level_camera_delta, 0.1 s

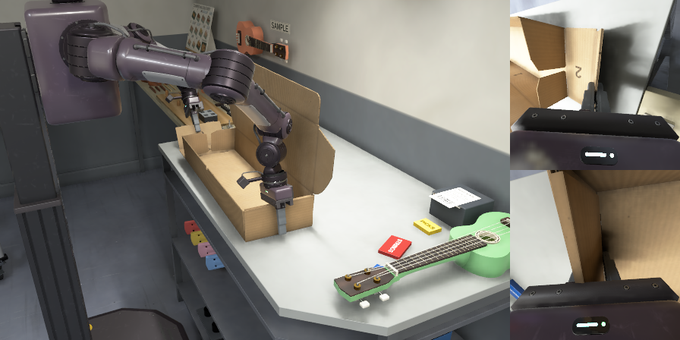R 51 662 1075, 9 97 -20, -37 22 90, 26. L -247 626 1786, 23 80 -56, -31 60 74, 2. Base. Camera 683, -1 41 91, 100 2 0

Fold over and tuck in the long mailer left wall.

R500512498499500501498 L504482491513500506498
